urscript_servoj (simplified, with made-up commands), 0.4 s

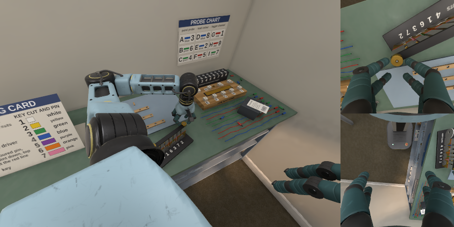R joints 128 29 -82 115 132 -98 2, 282 -43 406, 0 0 -100, 0 100 0, 112, tips 19 -66 131, 19 66 131, -19 66 131, -19 -66 131. L joints -28 80 23 128 -106 92 -166, 353 381 141, 3 8 -100, -94 33 -1, 31, tips 19 23 131, 19 -24 132, -19 -21 131, -19 21 131. Torso joints 769. Base. Head 59 47. Camera 93 70 619, 35 58 -73, 86 -51 0
right: servoj([2.2263, 0.5005, -1.4240, 2.0065, 2.2952, -1.7134, 0.0337])
right: rq_move(0)
right: set_thumb([0.019, -0.066, 0.131])
right: set_index([0.019, 0.066, 0.131])
right: set_middle([-0.019, 0.066, 0.131])
right: set_ring([-0.019, -0.066, 0.131])
left: servoj([-0.4952, 1.3933, 0.3984, 2.2364, -1.8423, 1.6005, -2.8921])
left: rq_move(184)
left: set_thumb([0.019, 0.023, 0.131])
left: set_index([0.019, -0.024, 0.132])
left: set_middle([-0.019, -0.021, 0.131])
left: set_ring([-0.019, 0.021, 0.131])
set_torso([0.769])
set_base([0.000, 0.000, 0.0000])
set_head([1.0325, 0.8208])

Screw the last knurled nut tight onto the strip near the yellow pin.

right: servoj([2.2268, 0.5003, -1.4236, 2.0056, 2.2958, -1.7141, 0.0335])
left: servoj([-0.4897, 1.4011, 0.3948, 2.2389, -1.8071, 1.6461, -2.2458])
left: rq_move(186)
left: set_thumb([0.018, 0.023, 0.131])
left: set_middle([-0.019, -0.023, 0.131])
left: set_ring([-0.019, 0.022, 0.131])
set_base([0.000, 0.000, -0.0001])
